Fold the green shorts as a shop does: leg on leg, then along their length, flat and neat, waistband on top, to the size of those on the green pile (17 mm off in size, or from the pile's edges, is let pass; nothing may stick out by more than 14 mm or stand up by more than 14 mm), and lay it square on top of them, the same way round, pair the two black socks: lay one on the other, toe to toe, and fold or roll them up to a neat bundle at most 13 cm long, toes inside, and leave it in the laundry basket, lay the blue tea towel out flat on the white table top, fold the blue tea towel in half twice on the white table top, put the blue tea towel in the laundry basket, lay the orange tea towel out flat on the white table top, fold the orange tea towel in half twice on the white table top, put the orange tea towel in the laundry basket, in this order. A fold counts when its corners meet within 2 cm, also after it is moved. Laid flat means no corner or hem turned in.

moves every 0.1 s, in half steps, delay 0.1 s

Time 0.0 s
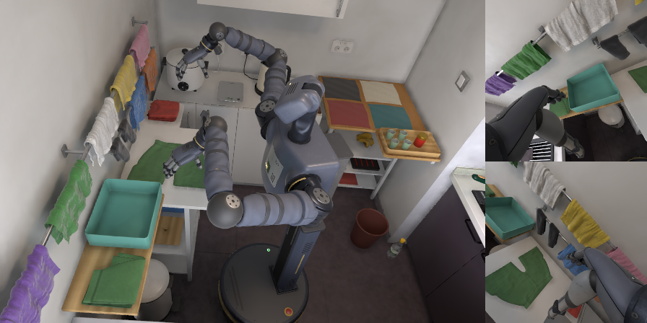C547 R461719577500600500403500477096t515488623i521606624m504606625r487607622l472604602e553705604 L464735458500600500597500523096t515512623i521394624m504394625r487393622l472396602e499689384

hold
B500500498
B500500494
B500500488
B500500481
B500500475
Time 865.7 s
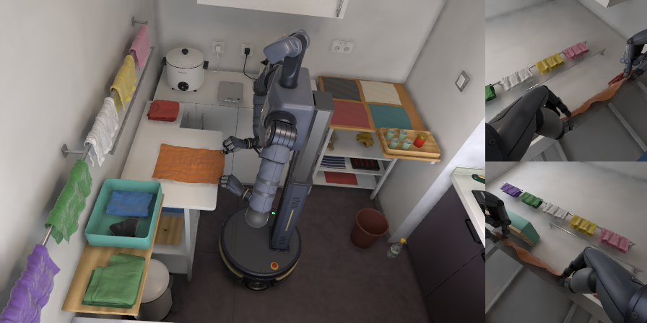C547 R500842586418547466457412483000t515540626i516554626m506543574r490540566l479539560e547782660 L498842535421547540542588478000t515465624i517445626m506457575r490460566l479461559e535790450

Rt502525489i504475489r500500497l501500497 Lt500496500i501505499
Rm500500497r500500497l501500497 Lt500496500i501505498
Rm500500497r500500497l501500497 Lt500495500i501505498
Rm500500497r500500497 Lt500494500i500504499
Rm500500497r500500497l500500498 Lt500493499i500499500
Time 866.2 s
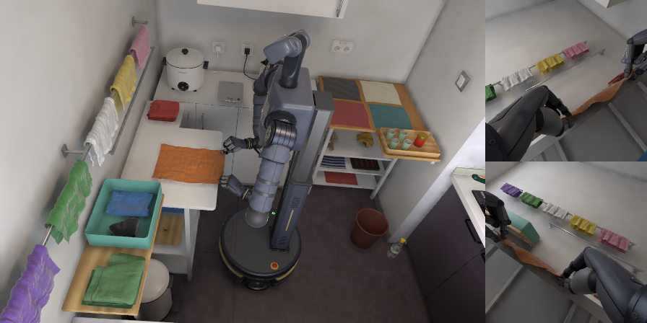C547 R500842586418547466457411483000t515541625i517552626m506544569r490540561l479539555e547782660 L498842535421547540542588478000t515463625i517448625m506457575r490460566l479461559e535790450

Rm500500497r500500497l500500498 Lt501492497i501506498m500500499r500500499
Rm500500497 Lt502484494i503515494m500500497r500500497l500500498
Rm500500497r500501498l500501498 Lt503477490i504524490
Lt503476490m500500497r500500497l501500497
Rm500501498 Lm500500497r500500497
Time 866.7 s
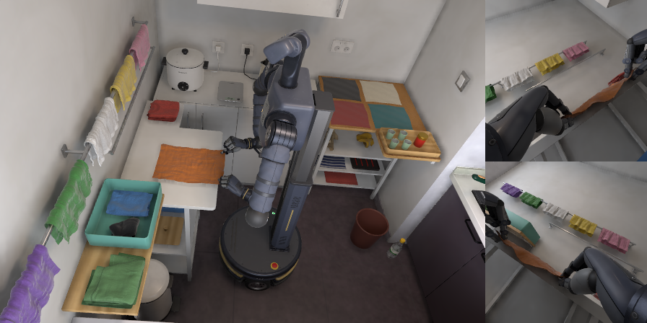C547 R500842586418547466457411483000t516541625i517552626m506544565r491540558l479540552e547782660 L498842535421547540542588478000t515462625i518448626m506457572r490460564l479461557e535790450

Rr499501499l500501499 Li503523490m500500497r500500497l501500498
Rm500501499 Lm500500497r500500497l500500498
Rr499501499 Lm500500497r500500497l500500498
Rr500502499l500501500 Lt502473489m500500497l500500498
Lm500500497r500499497l500499498
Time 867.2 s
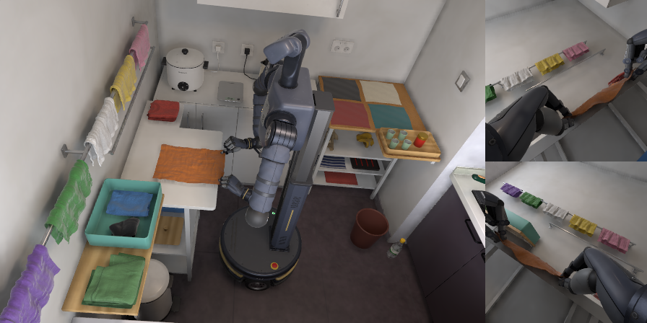C547 R500842586418547466457411483000t516541625i517552626m506545563r490541556l478541551e547782660 L498842535421547540542588478000t515463625i518449625m506457567r490460560l479461554e535790450

Lm500500497
R500498500501500498500 L498498499m500499498l500499499e492498500
R496490501502498494500 L496490499500498494500m500499498r499499499l500499499
R489480501501498488500 L490480499499498487500m500499499
R483470502501498482500 L484470500499500481500r500499499l500499499
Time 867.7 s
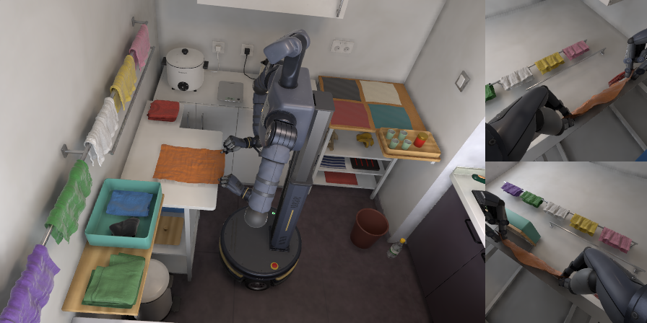C547 R500840586420549466454413482000t516540625i517552626m506545563r490543556l478542551e547781661 L498840535422549539545587479000t515463625i518449625m506456563r490459557l478459552e534790449

R476462504500500477500 L477462500500500477500r500499499
R470460504499500475500i504476489 L468458502501500475500
R468460504499500473500t501518493i503482493 L466460503499500473500t501479493i502516493r500499499
R466460503499500473500t501513495i502487495 L466460503499500473500t501485495i501511496
R464462503497500472500e484454529 L465462501499500473500
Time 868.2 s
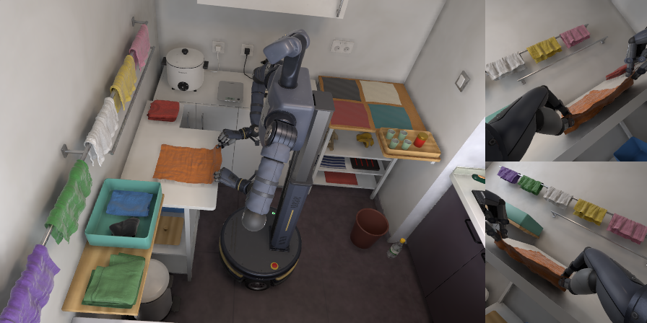C547 R493831587433566466436426482000t515540625i516552626m506545563r490543556l478542551e546771671 L491831535435566539563575478000t515462625i518448626m506455563r490458556l478458551e531782441

R464464504497500472500 L463464500499500473500
R462464504499500473500t501516496 L460464501499500473500
R460464503499500473500 L462464502499500473500e467468485
R462462504499500473500i501488495 L462464502499500473500
R462460504499500473500 L462462502499500473500
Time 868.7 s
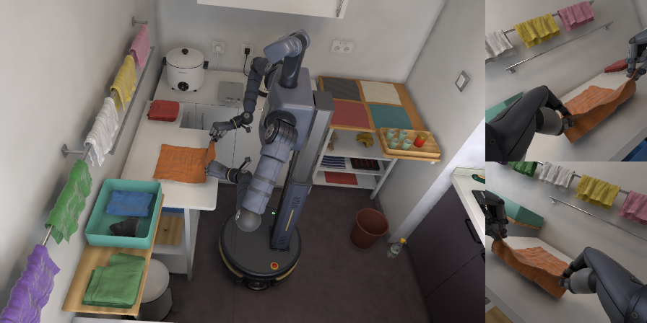C547 R485823588450579465420442482000t515539626i517551625m506545563r490543556l478542551e542759677 L483823536452579539578558478000t515463625i517449626m506455563r490457556l478458551e525774435

R462460502499500473500t501516495i502487495 L462460502497500472500
R460460501498500470500 L462460502498500470500
R460462503498500470500 L462462502500500471500
R460464503499500473500 L460464501500500471500
R460468503499500473500 L462466502500500471500
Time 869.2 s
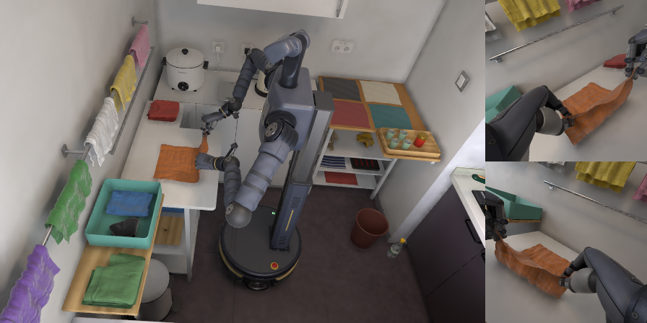C547 R474812588474590464407466483000t515541626i516553626m506545563r490543556l478542551e536749680 L472812536476589538591534477000t515463625i517449626m506455563r490457556l478458551e515765433

R460474503498500470500 L460472501497500472500e451452503
R460480503498500470500 L460480501497500472500
R458484503500500471500e450458492 L458486503500500471500
R458490503500500471500e447460488 L458490503500500471500
R457494505500500471500t502516495i503484494e448462484 L456494502497500472500
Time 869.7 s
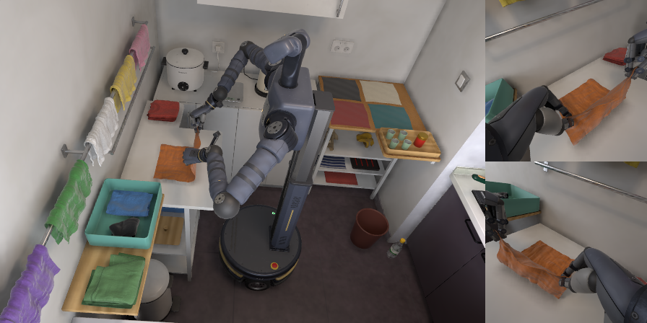C547 R464806589498593463402491482000t515541626i516553626m506545563r490543556l478542551e525739680 L462806537500593537597509477000t515463625i517449626m506455563r490457556l478458551e503753434

R455500504497502472500t501515495i502486495e450466480 L456500502497500472500
R451510503499502473500e447474475 L454510502499500473500
R449520503499500475500e443478468 L450520501499500475500
R449528503499500475500e444486464 L449530503501500475500
R449534505498500477500t502517494i503484493 L449534503500500477500t501484495i502512495
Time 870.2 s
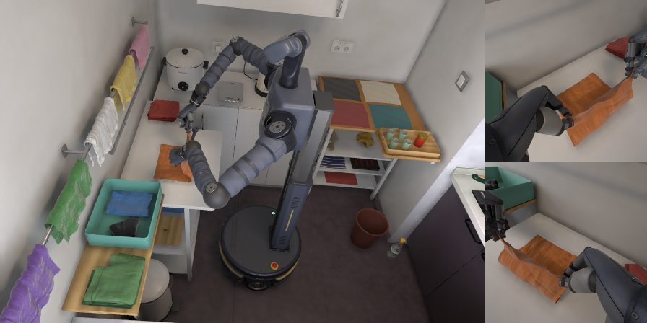C547 R452809590520590462403515482000t515541626i516552626m506545563r490543556l478542551e511731673 L450808537523590536596485477000t515463625i517449626m506455563r490457556l478458551e493746439

R451538503500500477500t501515495i502486495 L454538502500500479500i502511496
R456536502500500479500t502517494i503483493 L458536503500500479500t502483495i503514495
R462536502499500481500t502519493i504481492 L460536503499500481500t501486496i502512496
R466534503500502485500t502517494i503483493 L464534503498500485500
R473530501501502488500t501514495i502485494 L475530501499500487500
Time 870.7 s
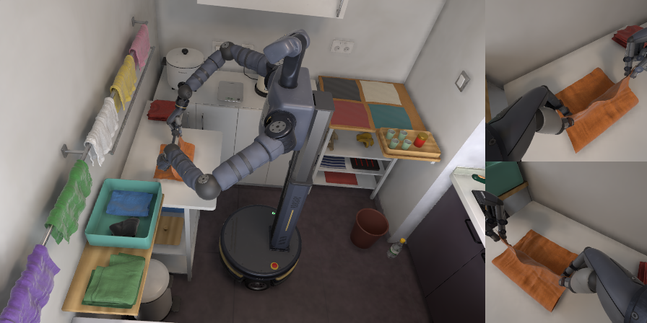C547 R440818590538584461407533482000t515541626i516553626m506545563r490543556l478542551e499733663 L439818538540584536591467477000t515462626i518448626m506455563r490457556l478458551e486747449

R481522501500500492500i503485495 L483520502500498492500
R492510500 L492510500
L498504499498500499500
hold
hold
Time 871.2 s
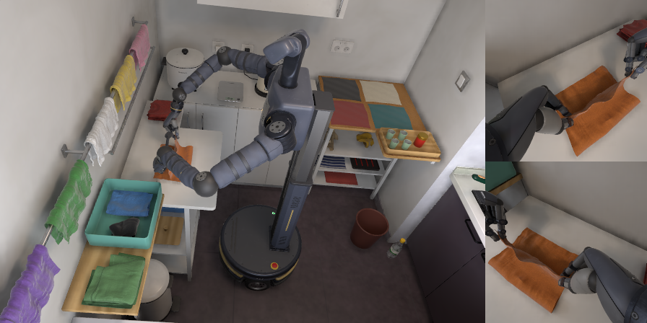C547 R437822590542582461409538483000t516540626i519552626m506545563r490543556l478542551e496738658 L436822538544582536590462477000t514462625i516448626m506455563r490457556l478458551e484749454

hold
hold
R500500500
R496504499501500498500 L496504499501500498500
R490510499499500496500 L492510500501500496500
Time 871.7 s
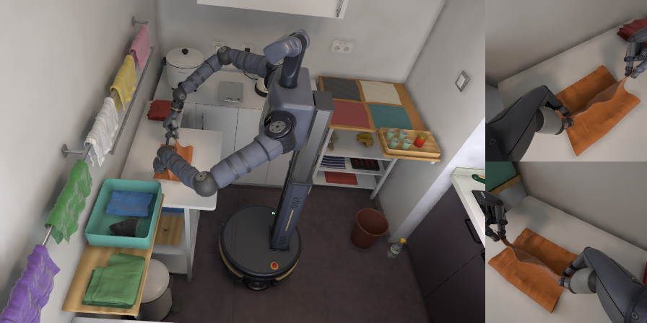C547 R437822591542582461409538483000t516540626i519552626m506545563r490543556l478542551e496738658 L436822538544582535590462477000t514462625i516448626m506455563r490457556l478458551e484749454

R482516499500500492500 L484516500500500492500
R475522499501500490500 L477520500500500492500
R473526499499502489500 L473524501500500492500
R471526498498502491500 L473526499499500489500
R473526501501500490500 L475526499499500489500
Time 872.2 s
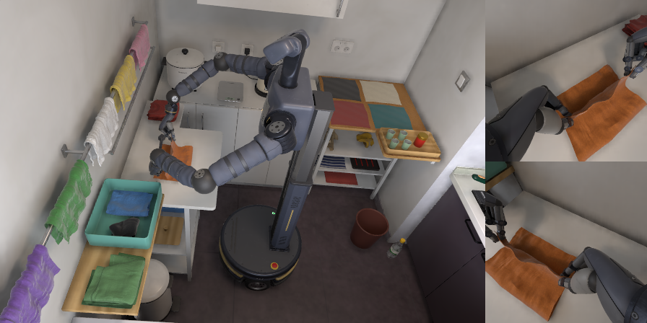C547 R431827590548578461412545483000t516540626i519552626m506545563r490543556l478542551e492743652 L430827538550579536587456477000t514462625i516448626m506455563r490457556l478458551e482752460

R471526500501500490500 L475526499501498490500
R471526498500500492500 L473526501500498492500
R471526498500500494500 L473526499500500494500
R473524501500500494500 L473524499500500494500
R477522502502500494500 L475522499500500494500
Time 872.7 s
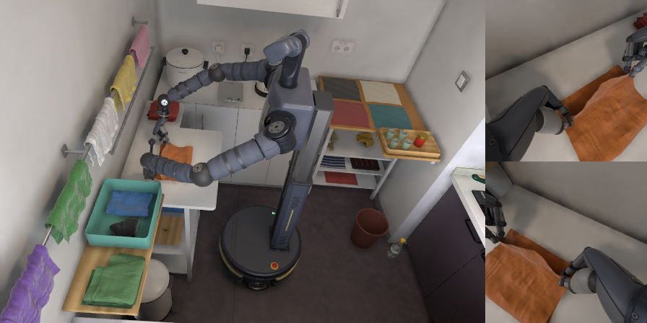C547 R424834590554574461416552483000t516540626i519552626m506545563r490543556l478542551e487750638 L424834538556574536582448477000t514462625i516448626m506455563r490457556l478458551e480757472

R479518500501502496500t500516495i501485494 L481516501
R485514500t500515495i500486494 L487512501499500498500
R494506498501500498500 L494508498
hold
hold
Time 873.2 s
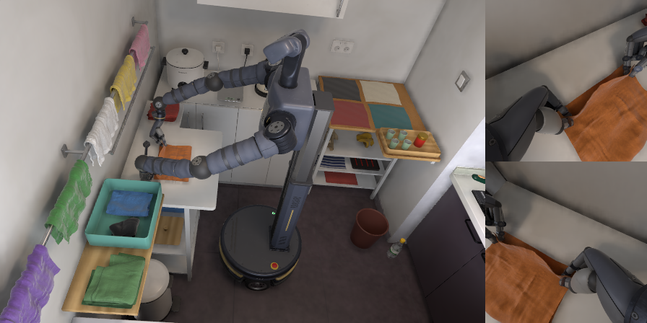C547 R420837590557572461418555483000t514542625i516553626m506545563r490543556l478542551e484755624 L420837538559572536581445477000t514462625i516448626m506455563r490457556l478458551e478759483

L500498500
R499500502
hold
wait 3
R502500501499500504500i503485495 L502498501499500502500
R504498499500500506500t502508498i502490497m500500502r500500502l501499501 L504498501499500504500t502491497i501507498m500500502r500501502l500501501
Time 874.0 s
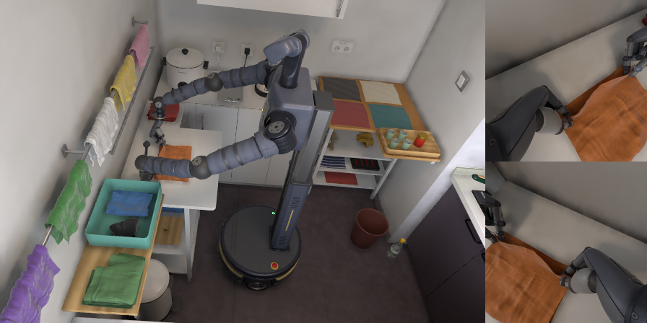C547 R420837590557572461418555483000t514542625i516554626m506545563r490543556l478542551e484755624 L420837538559573536581446478000t514462625i516448626m506455563r490457556l478458551e478759482

R506498502500500506500t501496499i500502499m500499507r500497503l501499504 L506496500501500504500t501502498i499495500m500500506r500502506l500501503
R504496501500500506500t500488499i497515501m500499507r500498505l500499505 L506496500501502504500t501509499i498485501m500501510l501503506
R504496501500500506500t501487498i498515499m500500506r500499504l500499504 L504498495500500506500t501511499i499485499m500501508r500501507l501501505
R504494501500500508500i498515499m500500506r500500503e505486528 L503496497500500508500i499489498m500500505e502492471
R502496507499500510500t500495500i500506498m500500502r500500502l500500502 L502496492501500513500t500504500m500500502r500500504l500500502e501492467
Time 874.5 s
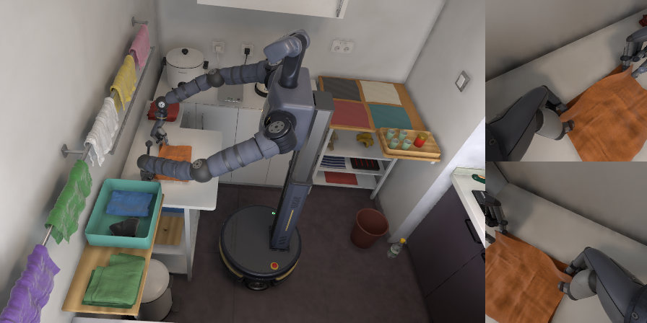C547 R421837590553576461415550483006t515531625i515561628m506544570r490541561l478540556e486754632 L421837538556575535583449477007t515469624i515438626m506456572r490460562l479461556e479759477

R501496511501500513500t500499500i500502499m500500502r500500502l500500502 L500496492500500515500i500499500l500500502
R498498516500500515500r500500502 L496498484500500515500
R493498519500500515500r500500502 L493496481501500513500l500500501
R492498523500500515500r500500502l501500501 L489498478501500513500
R489498524500500515500r500500502 L488498476502500515500l500501501
